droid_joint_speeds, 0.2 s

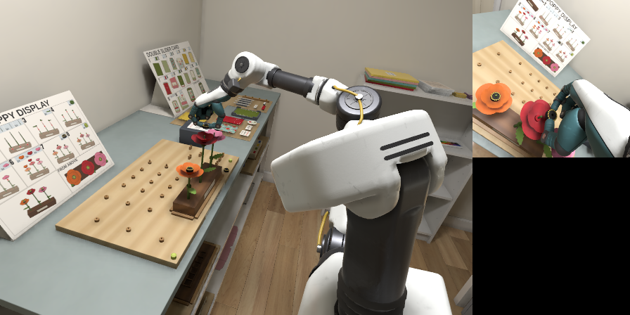R joints 2 124 71 -35 58 145, 529 -470 253, 0 0 -100, 97 24 0, 7, tips 17 31 106, 18 62 108, 6 44 66, -10 42 59, -22 41 54. Torso joints 178. Base. Camera 149 252 618, 31 -82 -49, -91 -41 11

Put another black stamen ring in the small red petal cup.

[0.02, -0.12, 0.16, -0.11, -0.11, 0.09, 0.96, 0.000, 0.000, 0.000, 0.000, 0.000, 0.000, 0.000, 0.000, 0.000, 0.000, 0.000, 0.000, 0.000, 0.000, 0.000, 0.000, 0.000, 0.000, 0.00]
